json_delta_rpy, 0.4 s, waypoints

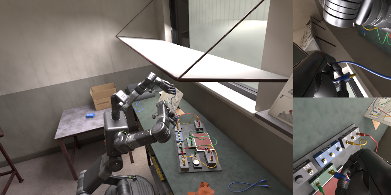R 493 -134 185, 41 -52 -75, 21 85 -48, 1, tips 18 35 107, 18 56 109, 7 45 63, -10 43 56, -22 42 51. L 546 -61 446, 91 -10 -41, 16 98 10, 0, tips 17 -35 106, 19 -56 108, 6 -45 63, -10 -43 56, -22 -41 51. Base. Camera 65 -1259 1025, 18 89 -42, 96 -26 -13

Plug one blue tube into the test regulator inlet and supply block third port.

{"right": {"position": {"x": 20.4, "y": -33.3, "z": -25.1}, "rotation": {"roll": 15.7, "pitch": -5.1, "yaw": 18.3}, "grip": 0.00, "thumb": {"thumb_x": 2.9, "thumb_y": 21.4, "thumb_z": -13.6}, "index": {"index_x": 5.0, "index_y": -20.9, "index_z": -16.2}, "middle": {"middle_x": 0.0, "middle_y": -0.5, "middle_z": 0.4}, "ring": {"ring_x": -0.3, "ring_y": -0.6, "ring_z": 0.2}, "little": {"little_x": 0.5, "little_y": -0.4, "little_z": 0.3}}, "left": {"position": {"x": -11.4, "y": 16.4, "z": -111.1}, "rotation": {"roll": 7.4, "pitch": 11.3, "yaw": -17.9}, "thumb": {"thumb_x": 2.9, "thumb_y": -20.8, "thumb_z": -13.0}, "index": {"index_x": 3.6, "index_y": 19.5, "index_z": -14.0}, "middle": {"middle_x": 0.0, "middle_y": -0.1, "middle_z": 0.0}, "ring": {"ring_x": -0.2, "ring_y": 0.6, "ring_z": 0.2}, "little": {"little_x": 0.8, "little_y": 0.9, "little_z": 0.7}}, "base": {"forward": -0.1, "left": 0.0, "turn_left": 0.0}}
